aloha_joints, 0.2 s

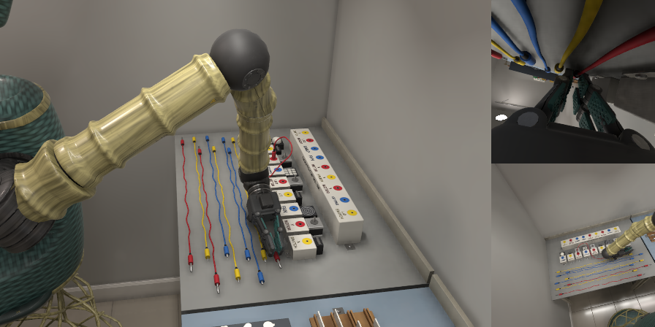R joints 123 7 26 110 -74 -94 -8, 626 -262 30, -15 -89 -42, 99 -17 0, 12. Torso joints 584. Base. Camera 176 -1055 810, 36 78 -51, 91 -41 1
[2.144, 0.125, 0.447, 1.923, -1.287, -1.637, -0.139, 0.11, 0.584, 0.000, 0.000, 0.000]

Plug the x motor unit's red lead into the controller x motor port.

[2.146, 0.126, 0.448, 1.923, -1.288, -1.634, -0.140, 0.00, 0.584, 0.000, 0.000, 0.000]
